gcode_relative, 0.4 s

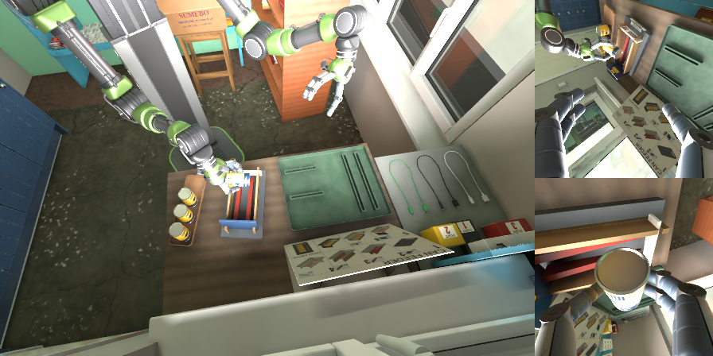R 638 -28 943, 18 47 -86, -78 60 17, 46, tips 0 -31 145, 12 32 147, -12 32 147. L 674 311 1140, 19 -80 -56, 34 59 -73, 109, tips 0 64 146, 12 -62 147, -12 -62 147. Base. Camera 1033 -147 1734, -37 24 -90, 60 80 -4

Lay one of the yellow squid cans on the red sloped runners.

T1 G91 G1 X3.3 Y2.8 Z-11.6 A0.9 B-0.9 C-0.8 S31.5
T2 G91 G1 X0.0 Y0.0 Z0.0 A0.0 B0.0 C0.0 S109.2
